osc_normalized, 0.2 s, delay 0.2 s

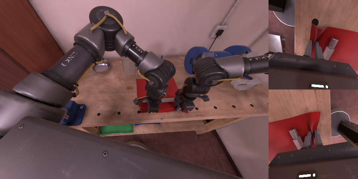R 419 -176 894, 0 0 -100, -95 -30 0, 12. L 369 -14 894, 0 0 -100, 96 29 0, 11. Base. Camera 121 18 1393, 59 15 -79, 24 -97 0

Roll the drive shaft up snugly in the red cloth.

[0.018, 0.005, 0.000, 0.000, 0.000, 0.000, 0.90, 0.013, 0.008, -0.003, -0.001, -0.006, -0.001, 0.92, 0.000, 0.000, 0.000]
